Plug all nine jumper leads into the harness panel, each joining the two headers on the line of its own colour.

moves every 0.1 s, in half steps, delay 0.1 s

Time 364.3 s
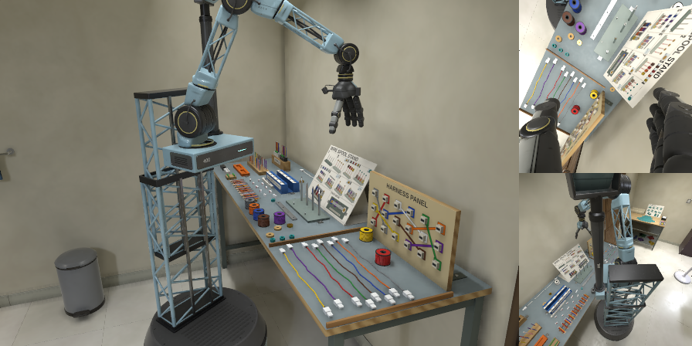C517 R588567638500600500565500576152t500408676i530590678m500590678r470590678e486444632

hold
Ri500503499r500503499
Ri500513494r500513494
Ri500520490r500520490
Ri500528483r500528483
Ri500521485r500521485
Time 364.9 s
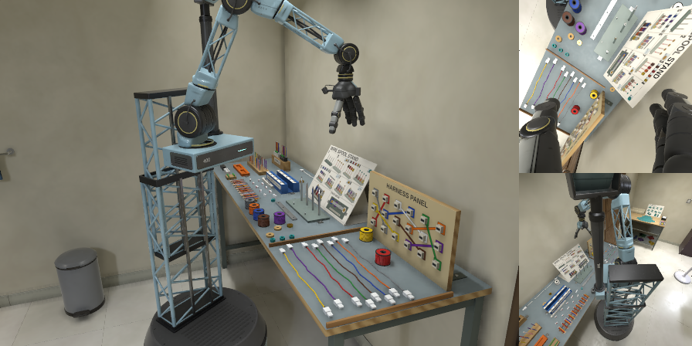C517 R588567638500600500565500576152t500408676i530606671m500590678r470606671e486444632

Ri500511491r500511491
Ri500505496r500505496
hold
Ri500507494r500507494
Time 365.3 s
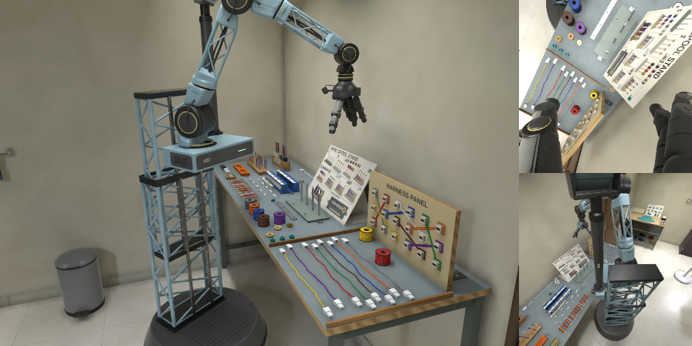C517 R588567638500600500565500576152t500407676i530619662m500590678r470619662e486444632

R495500510500498500500t500504500m500497500
R489502528499496498500t500507500m500493500
R480504554499492498500t500510500m500490500
R470506581497486497500t500510499m500490499
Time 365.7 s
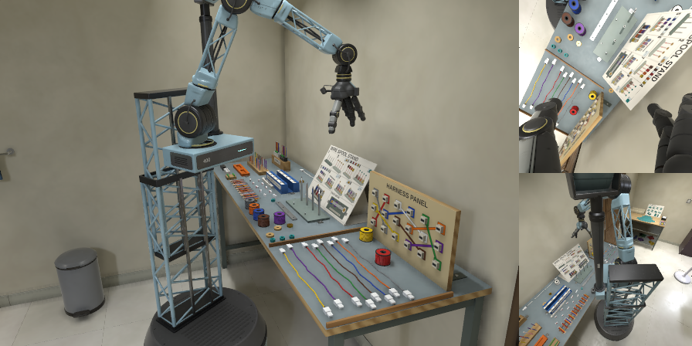C517 R586567644500600500562500578145t500414676i530625657m500583679r470625657e484443633

R463508601497482497500t500510499m500490499
R457510614497480497500t500508500m500490500
R455510619498480494500t500507500m500490500
R455510621498480494500t500506500m500489500
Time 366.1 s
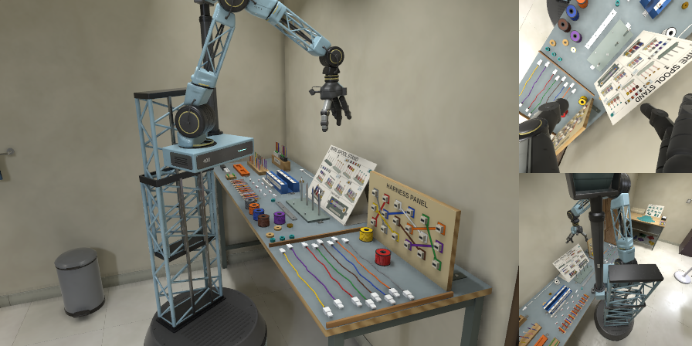C517 R578569667504600497551501586122t500425676i530625657m500570678r470625657e480441641

R455510621499480496500t500507500m500489500
R455510621499480496500t500507500m500489500
R455510621500478496500t500508499m500489500
R453510622500478494500t500508500m500489500
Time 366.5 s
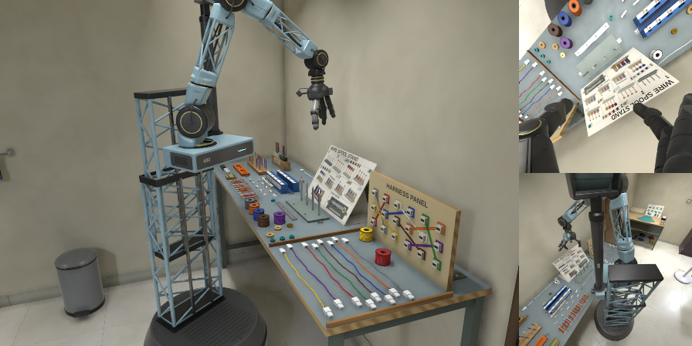C517 R570572689507600496540501592103t500431676i530625657m500558678r470625657e478440646

R455510621500480494500t500509500m500488497
R455512621500480496500t500509500m500488492
R460514622500480496500t500509500m500489488
R463516620500480496500t500509500m500490486
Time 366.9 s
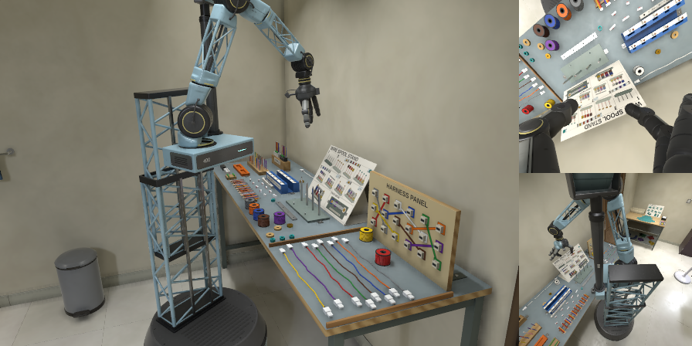C517 R559574718512599497523500597075t500442676i530625657m500540670r470625657e480441656

R470520620500480496500t500509500m500490490
R480524618500482496500t500510495m500490494
R486528616500482496500t500511490m500490498
R490530617501482497500t500511486m500494500
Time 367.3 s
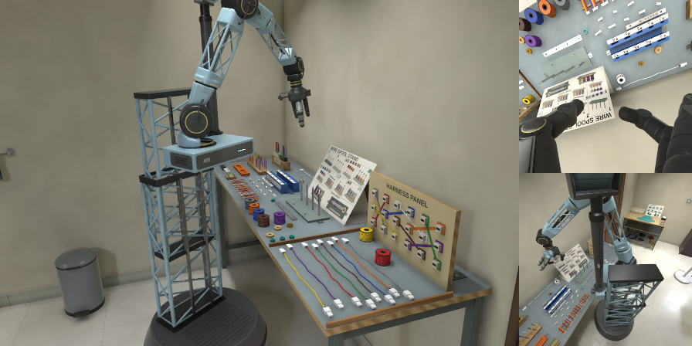C517 R555578740515599497512501599054t500452674i530625657m500529660r470625657e486445663

R490530617503482497500t500510486m500495500
R491530614502482495500t500510490m500495500
R489530615502482495500t500508495
R489530615502480495500t500507499
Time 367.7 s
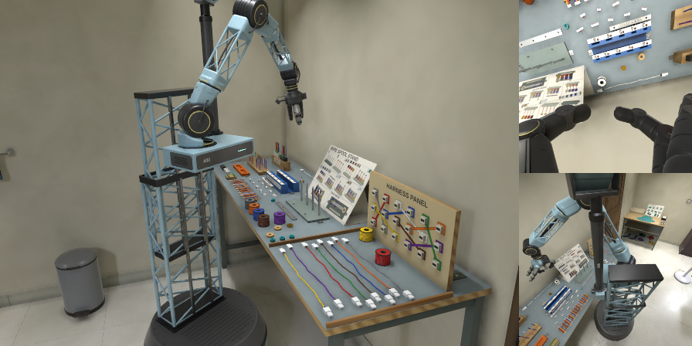C517 R553585765518598500498501600033t500466658i530625657m500522660r470625657e496453677

R491530614502480495500t500505501
R493528614502482495500t500506501
R492528616502482495500t500505500
R492530616502482495500t500505500
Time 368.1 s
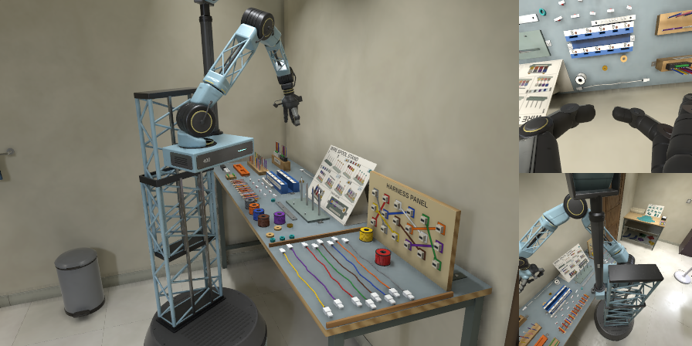C517 R551592793521598503483500599024t500474658i530625657m500521660r470625657e504466696

R492528610502482495500t500501499i500499500m500496499r500499500
R493526601502484495500t500505497i500496503m500489495r500496503
R494520581503486497500t500499500i500501499m500499500r500501499
R495514555503490497500t500501501m500504502
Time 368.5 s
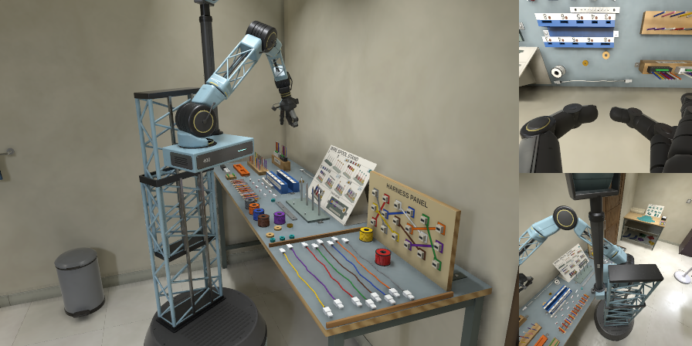C517 R549598814522597506472501596014t500477656i530623658m500514657r470623658e507478711

R500506530m500506503
R500500511
hold
hold
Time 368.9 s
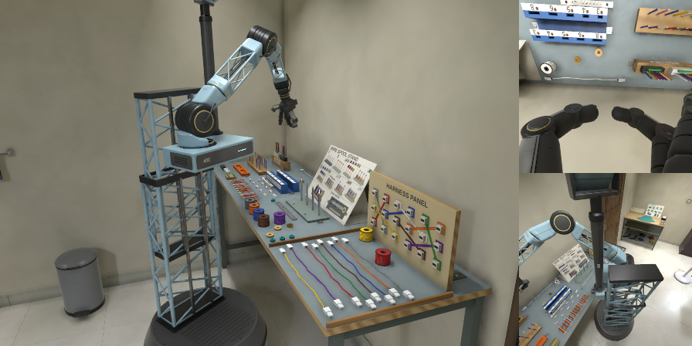C517 R549599819523597507470500595020t500477658i530625656m500520660r470625656e507480714

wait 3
R499498498
hold
R499498498
hold
hold
R499504498
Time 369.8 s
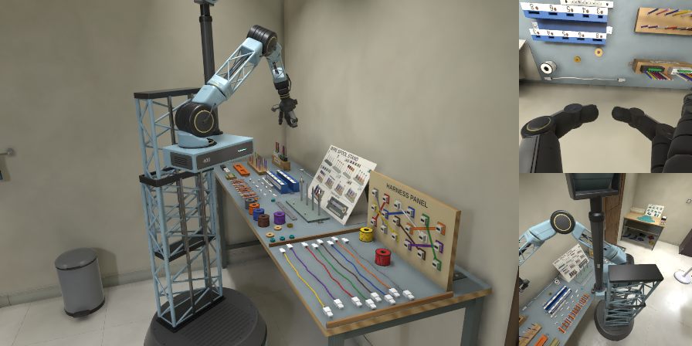C517 R549598818523597507470500595020t500477658i530625656m500520660r470625656e507480713

R499516498e502518499
R500534500e502536499
R500548500e501546502
R500552500e501546504
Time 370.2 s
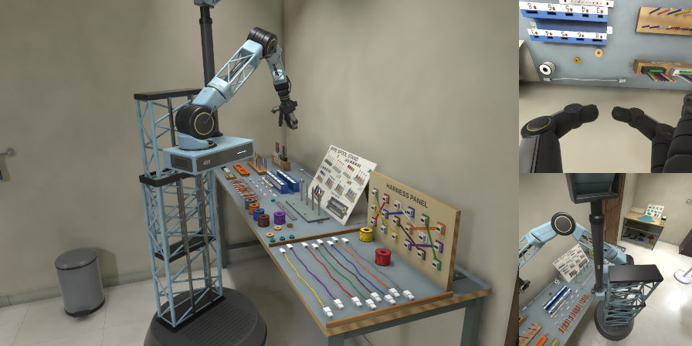C517 R549602818523597507470500595020t500477658i530625656m500520660r470625656e507483713

R497546499e501544502
R499542498e500542500
R500540500e500542500
R500542500e500542500
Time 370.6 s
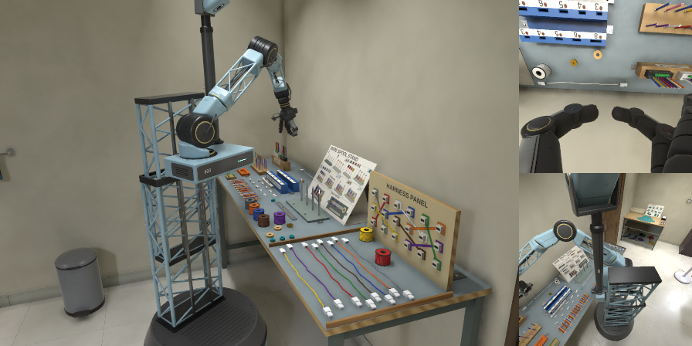C517 R549614818523597507470500595020t500477658i530625656m500520660r470625656e507495714

R500540500e500542500
R499534498e499540498
R499522498e498532494
Re499516496
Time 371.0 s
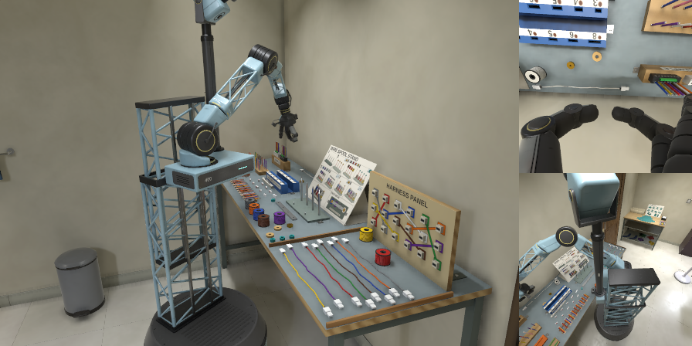C517 R549622818523597507470500595020t500477658i530625656m500520660r470625656e507503713

hold
hold
hold
hold
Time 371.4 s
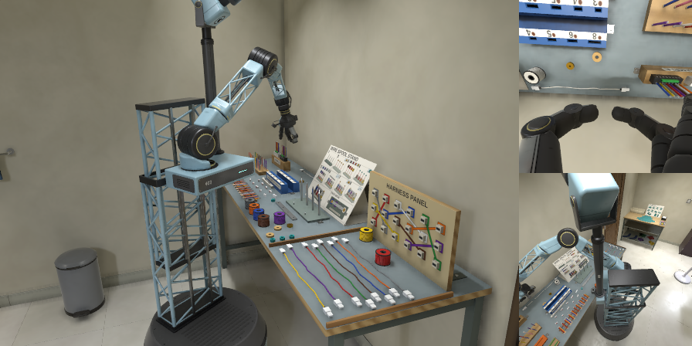C517 R549622818523597507470500595020t500477658i530625656m500520660r470625656e507503713

R515508505501500502500
R532518512
R559534521500498504500
R574548532500498504500
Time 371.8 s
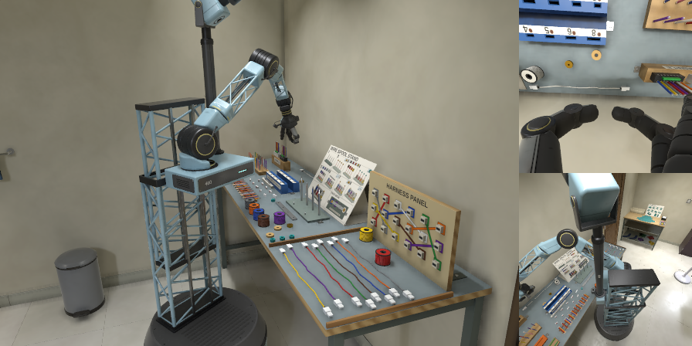C517 R552624819522597507470500595020t500477658i530625656m500520660r470625656e509506714

R572572544502500506500
R556592554504500505500
R526606559503500503500
R503610561504500500500
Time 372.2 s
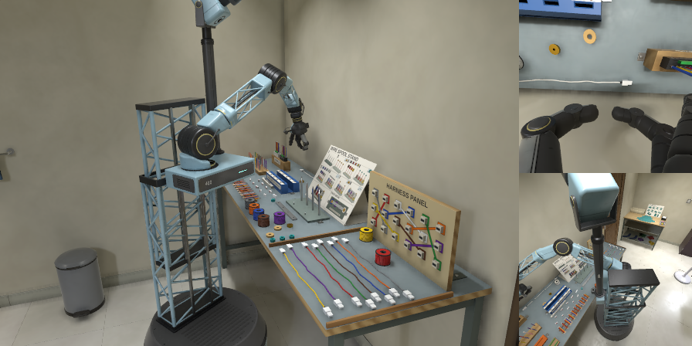C517 R567641830517598508470498595020t500477658i530625656m500520660r470625656e519532725

R489602562504500500500
R487586558
R489562545
R490538531
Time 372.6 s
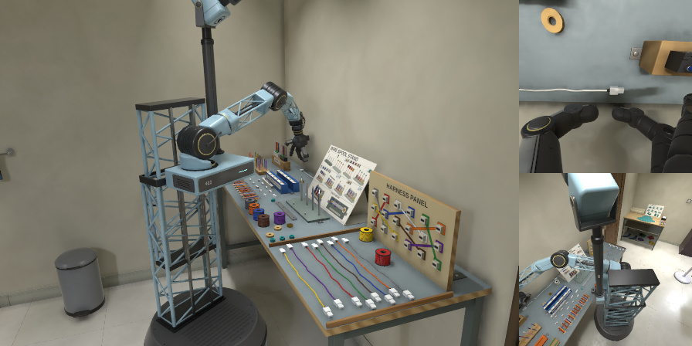C517 R566661842516598509470496595020t500477658i530625656m500520660r470625656e517551736

R495516515
hold
hold
hold
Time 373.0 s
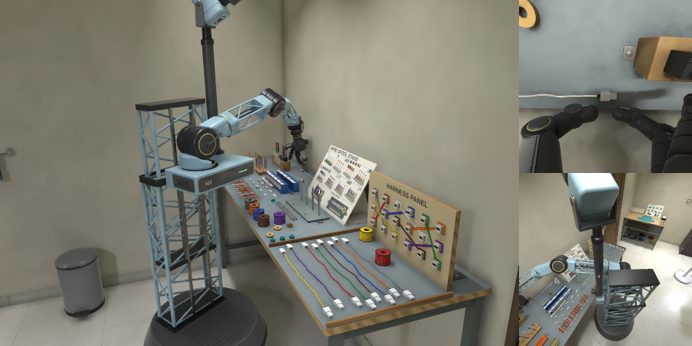C517 R565664845516598510470496595020t500477658i530625656m500520660r470625656e516553738

hold
hold
R501512502
R501526502
R501540502
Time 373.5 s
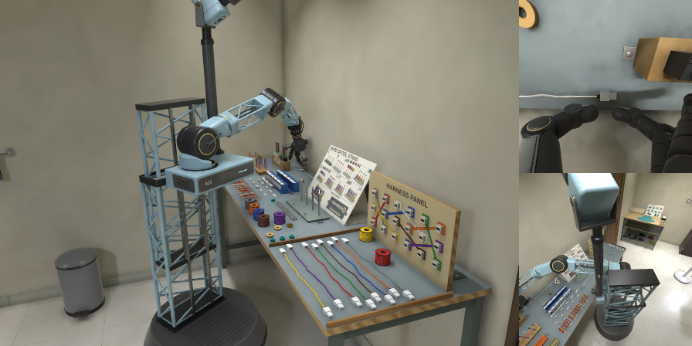C517 R565665845517598510470496595020t500477658i530625656m500520660r470625656e516554738

R503542501
R503536501
R503526501
R502512499
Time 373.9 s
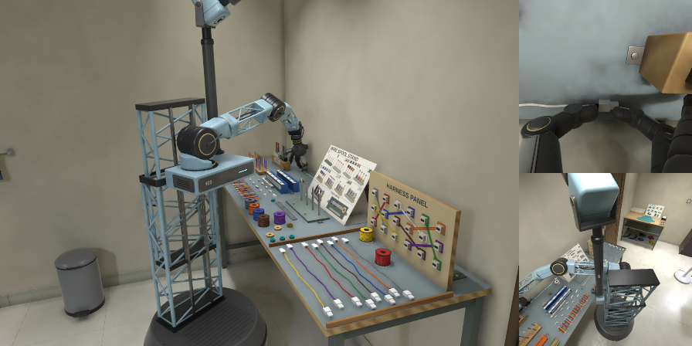C517 R566674846516598510470496595020t500477658i530625656m500520660r470625656e516560740

hold
Rm500501500
hold
hold
Rt500499502
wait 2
R500508500t500500502m500499501
Rt500504501m500496500
hold
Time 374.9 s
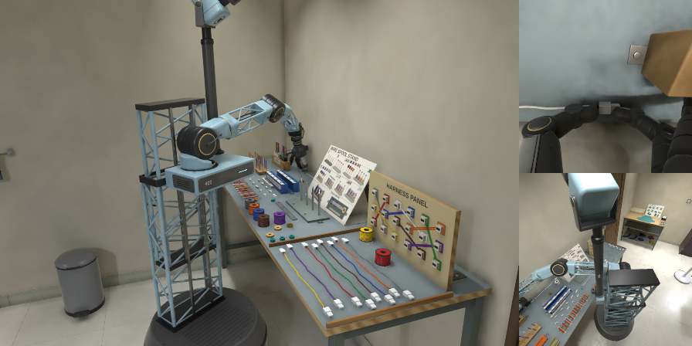C517 R566674846517598510470496595019t500478657i530625656m500520660r470625656e516561740

Rm500495500
Rt500498501m500500501
R497508499t500507496i500496503m500485492r500496503
R491508493500508504500t500516490i500493506m500472481r500493506
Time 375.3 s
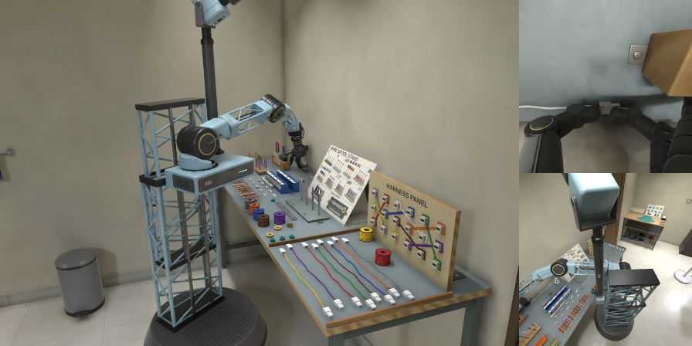C517 R566674846517598510470496595013t500480657i530624657m500517660r470624657e516561740

R484508485497518510500t500523485i500493506m500463471r500493506
R475508479496524512500i500492506r500492506
R472508476496526512500t500524485i500492506m500462470r500492506
R472508476499524513500i500492506r500492506
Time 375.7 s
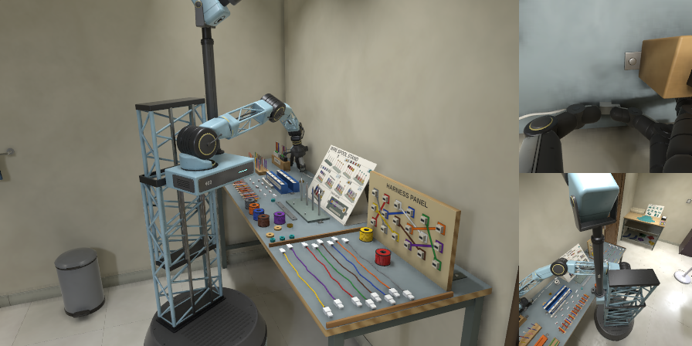C517 R562674842512599506485496599013t500481656i530615665m500517660r470615665e516559739

R478508480498522511500i500492505m500461470r500492505
R485508488499514509500i500492505m500461469r500492505
R490510495i500492505r500492505
Ri500492505r500492505
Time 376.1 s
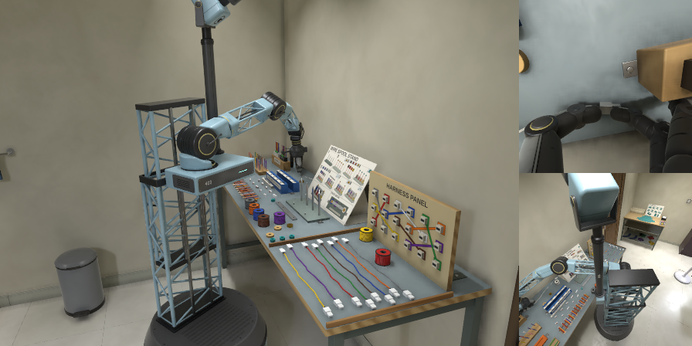C517 R560674840507600505495495600013t500482657i530605671m500518660r470605671e517558738

Ri500493504r500493504
Rt500518489i500497502m500468478r500497502
R494508496t500506497i500501499m500488494r500502499
R495508498498500501500t500499500i500503498m500499500r500504497
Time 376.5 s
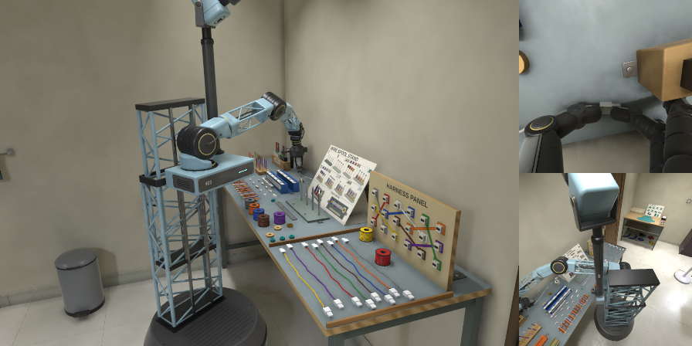C517 R560674840507600505495495600012t500482657i530601674m500517660r470600674e517557738

Rm500501500
R497504499t500499500
R497500499t500498500m500502500
R497494499t500496501m500504501r500501500
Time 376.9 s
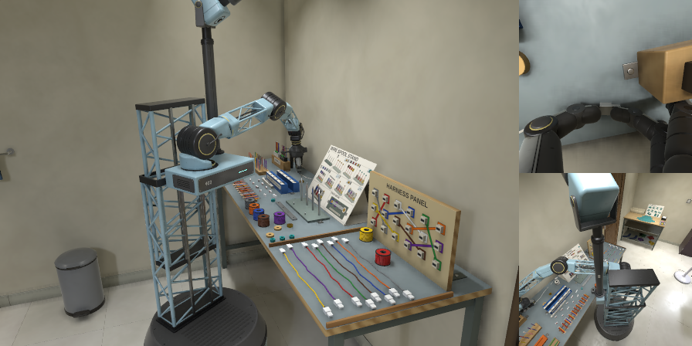C517 R559675840507600505495495600014t500481656i530604672m500518660r470603672e517558738

R497478499t500493501i500506496m500506501r500507496
R502462493t500495501i500514491m500504500r500512492
R513450467500500496500t500497501i500515489m500502500r500515490e517444466
R528452436502494493500i500513490r500513491e527420445
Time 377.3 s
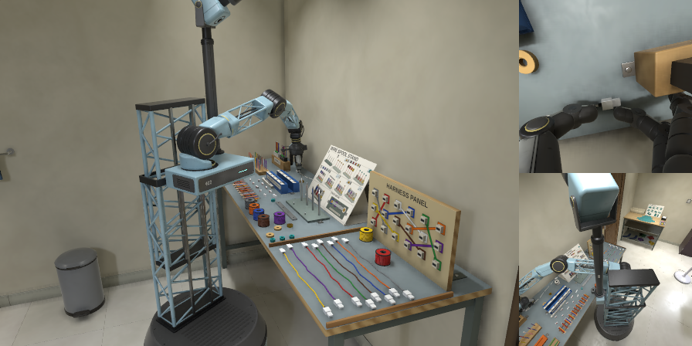C517 R560668837508600505495496600024t500475657i530616664m500523660r470615665e518551735

R538462413503476486500i500508493r500509493e527404430
R538476411505456479500i500505496e523406425
R522488439507434478500i500503498r500502498e524428432
R505494475509418479500r500502498e527458441
